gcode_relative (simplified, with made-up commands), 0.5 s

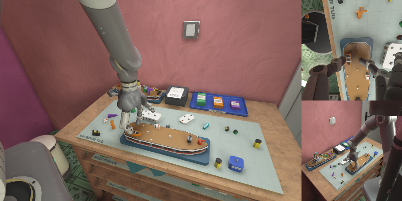R 451 143 86, -3 -1 -100, 93 35 -3, 38, tips 0 -30 176, 30 122 159, 0 31 178, -30 122 159. Base. Camera 191 -269 505, 56 64 -53, 73 -68 -5

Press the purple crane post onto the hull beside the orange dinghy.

G91 G1 X47.0 Y91.1 Z21.9 A0.1 B-0.7 C-22.3 S34.0
M100 (index) 0.0 0.9 -0.9
M100 (middle) 0.0 -3.0 0.0
M100 (ring) 0.0 1.0 -0.9
